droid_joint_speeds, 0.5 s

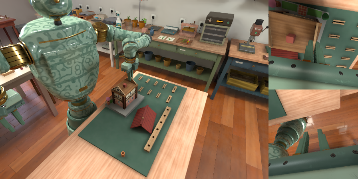R joints 122 76 -99 120 148 -126 75, 373 -360 277, -1 0 -100, 24 -97 0, 24. L joints 73 57 -64 133 131 -129 -52, 351 228 174, 0 0 -100, -15 99 0, 5. Torso joints 354. Base. Camera 894 -298 710, -53 55 -64, 72 70 1

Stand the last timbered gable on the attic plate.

[0.01, 0.01, 0.00, 0.01, 0.00, 0.00, 0.00, 0.78, 0.04, 0.00, -0.01, 0.01, 0.04, 0.00, 0.02, 0.77, 0.000, 0.000, 0.000, 0.000]
